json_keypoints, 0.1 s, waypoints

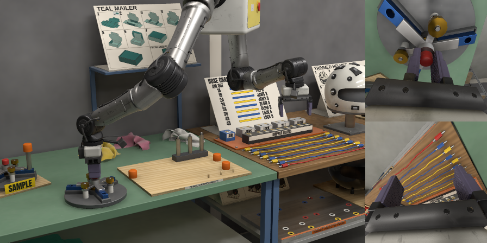R -253 0 222, -5 -4 -100, 96 26 -5, 94. L 362 478 88, -1 0 -100, -42 91 0, 23. Base. Camera -419 1914 672, 30 -92 -25, -95 -30 -2
{"right": {"points": [-248.1, 5.3, 341.6, -308.5, -14.4, 224.9, -198.5, 14.9, 218.7]}, "left": {"points": [363.1, 478.9, 207.6, 353.3, 497.7, 87.6, 371.0, 459.1, 87.6]}, "base": [0.0, 0.0, 0.000]}

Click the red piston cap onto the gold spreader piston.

{"right": {"points": [-247.3, 5.0, 341.2, -307.7, -14.8, 224.5, -197.7, 14.5, 218.4]}, "left": {"points": [361.6, 478.6, 210.1, 357.8, 487.6, 90.0, 366.2, 469.1, 90.1]}, "base": [-0.2, 0.0, 0.001]}
